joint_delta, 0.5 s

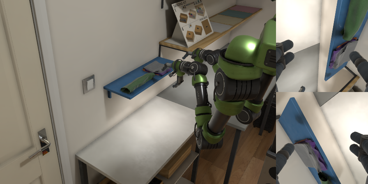R joints 9 2 138 -11 -60 -166, 571 -322 393, 63 -13 -76, -70 33 -63, 97, tips 0 -58 146, 12 56 147, -12 56 147. L joints -45 16 119 -40 -63 -142, 565 -116 394, 62 -22 -76, 78 2 63, 97, tips 0 58 146, 12 -57 147, -12 -57 147. Torso joints 715. Camera -189 1071 1093, 55 -67 -50, -76 -64 1

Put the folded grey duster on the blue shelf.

R500491508493501500503t500500500i500501500m500501500 L498487515496501495503t500502500i500499500m500499500
